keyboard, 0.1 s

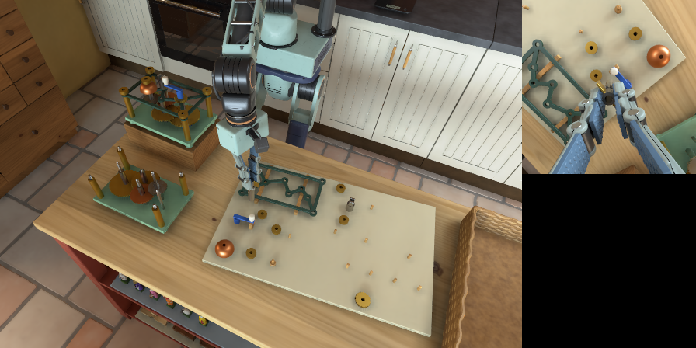R -17 675 537, 9 99 -9, -71 0 -71, 14. Base. Camera 1703, 1 77 63, 100 -1 0

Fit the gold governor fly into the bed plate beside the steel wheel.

> a27 r4 w4 e1 x14
